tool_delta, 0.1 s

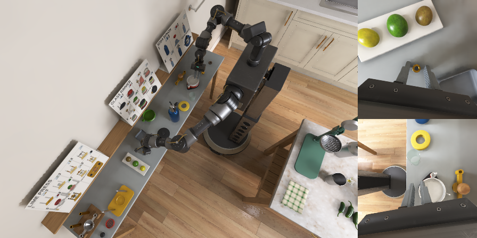R 58 1287 912, -14 91 -40, -94 0 33, 15. L -386 1435 324, -39 91 -15, -37 0 93, 35. Base. Camera 2250, -6 92 38, 100 7 0

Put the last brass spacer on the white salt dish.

R500500500 L499500500500500500465 B500500500
